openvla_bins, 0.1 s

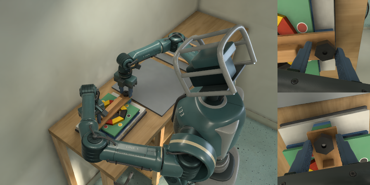R -66 2 1466, 0 72 69, 83 39 -40, 44. L -210 145 1321, 0 71 70, -80 42 -43, 44. Base. Camera 1139, 0 -71 -70

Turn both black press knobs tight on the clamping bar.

128 128 128 128 121 122 102 128 128 128 127 123 121 102 128 128 128
